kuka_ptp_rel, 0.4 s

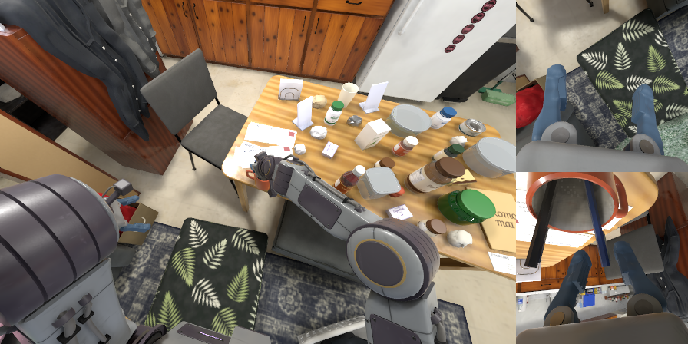R joints 117 -11 43 70 20 -11 -38, 523 88 142, 46 41 -79, -72 69 -5, 26. L joints 144 -14 -82 141 -70 -25 99, 258 351 215, 35 -13 -93, -68 -72 -15, 72. Torso joints 452. Base. Camera 222 15 671, 45 11 -89, 24 -97 0

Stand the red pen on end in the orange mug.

R: PTP_REL {A1 5.61, A2 7.07, A3 3.86, A4 9.62, A5 1.97, A6 1.09, A7 6.92}
R: GRIP(35.5)
